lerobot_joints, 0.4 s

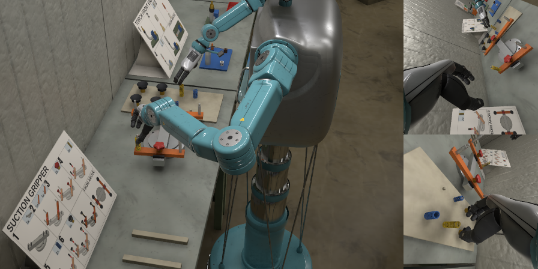R joints 24 69 -59 98 87 -19 -70, 412 -337 940, 41 -13 -90, 33 95 1, 39, tips 15 20 125, 24 74 126, 6 74 125. L joints 43 77 -56 123 76 -33 -33, 429 261 1122, 42 2 -91, -36 92 -15, 52, tips 16 -13 125, 24 -80 125, 6 -80 125. Torso joints 483. Base. Camera 20 1511 2167, 13 -77 -63, -99 -17 1
{"right_j1.pos": 24.2, "right_j2.pos": 68.9, "right_j3.pos": -58.8, "right_j4.pos": 98.5, "right_j5.pos": 87.2, "right_j6.pos": -18.9, "right_j7.pos": -69.7, "right_grip.pos": 41, "right_thumb_x.pos": 15.0, "right_thumb_y.pos": 19.5, "right_thumb_z.pos": 124.5, "right_index_x.pos": 24.0, "right_index_y.pos": 73.8, "right_index_z.pos": 125.6, "right_middle_x.pos": 6.1, "right_middle_y.pos": 74.0, "right_middle_z.pos": 125.4, "left_j1.pos": 42.8, "left_j2.pos": 77.0, "left_j3.pos": -55.7, "left_j4.pos": 122.8, "left_j5.pos": 75.5, "left_j6.pos": -33.2, "left_j7.pos": -32.5, "left_grip.pos": 54, "left_thumb_x.pos": 15.6, "left_thumb_y.pos": -13.5, "left_thumb_z.pos": 124.6, "left_index_x.pos": 24.0, "left_index_y.pos": -80.3, "left_index_z.pos": 125.2, "left_middle_x.pos": 6.0, "left_middle_y.pos": -80.4, "left_middle_z.pos": 125.3, "t1.pos": 483.5, "forward.pos": 0.0, "left.pos": 0.0, "turn_left.pos": 0.0}

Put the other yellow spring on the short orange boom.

{"right_j1.pos": 23.3, "right_j2.pos": 64.5, "right_j3.pos": -59.1, "right_j4.pos": 92.5, "right_j5.pos": 90.4, "right_j6.pos": -18.9, "right_j7.pos": -75.8, "right_grip.pos": 41, "right_thumb_x.pos": 15.1, "right_thumb_y.pos": 19.4, "right_thumb_z.pos": 124.5, "right_index_x.pos": 24.0, "right_index_y.pos": 73.1, "right_index_z.pos": 125.6, "right_middle_x.pos": 6.1, "right_middle_y.pos": 73.4, "right_middle_z.pos": 125.3, "left_j1.pos": 42.8, "left_j2.pos": 77.0, "left_j3.pos": -55.7, "left_j4.pos": 122.8, "left_j5.pos": 75.6, "left_j6.pos": -33.2, "left_j7.pos": -32.6, "left_grip.pos": 54, "left_thumb_x.pos": 15.5, "left_thumb_y.pos": -13.6, "left_thumb_z.pos": 124.6, "left_index_x.pos": 24.0, "left_index_y.pos": -80.8, "left_index_z.pos": 125.1, "left_middle_x.pos": 6.0, "left_middle_y.pos": -80.2, "left_middle_z.pos": 125.3, "t1.pos": 483.5, "forward.pos": 0.0, "left.pos": 0.0, "turn_left.pos": 0.0}
